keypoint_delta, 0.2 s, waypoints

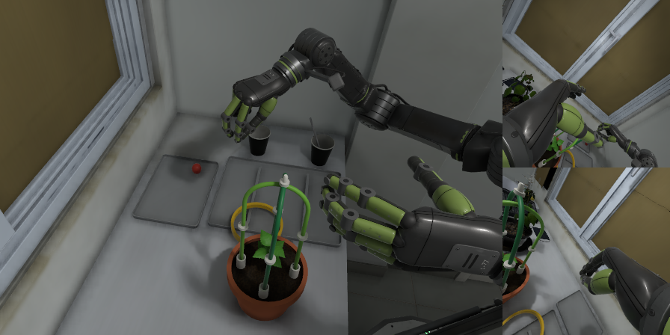R 3 466 580, -32 92 -22, -79 -39 -48, 0, tips 17 49 121, 22 59 127, 3 68 126, -10 38 59, -21 37 54. L 154 284 289, -40 10 91, 92 5 39, 96, tips 15 12 123, 21 -106 124, 4 -106 125, -13 -107 122, -28 -104 102. Base. Camera 781, 3 69 72, 100 -4 0

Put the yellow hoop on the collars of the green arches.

R528533485494501516483497519t500501499i500499500m500500500r500499501l501499501 L500500500500500500500500500 B500501500
